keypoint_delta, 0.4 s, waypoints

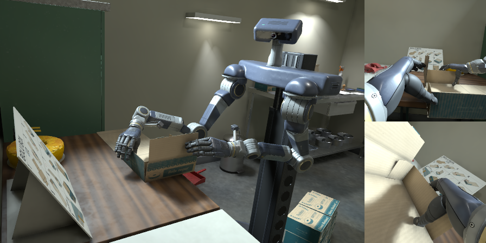R -173 496 1062, -7 87 -49, -12 -50 -86, 95, tips 16 -7 122, 21 98 126, 4 106 125, -12 107 122, -28 104 102. L 79 434 1048, -89 43 16, 42 62 66, 96, tips 15 11 123, 21 -100 126, 4 -104 125, -12 -104 122, -28 -102 103. Base. Camera 1358, 2 29 96, 100 -8 0

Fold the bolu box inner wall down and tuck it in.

R501504499500502503499497496t499500500i500499500m500500500r500499500l500500500 L490500493500500501500500503t500499501i500494498m500500500r500500500l500499500 B500500500
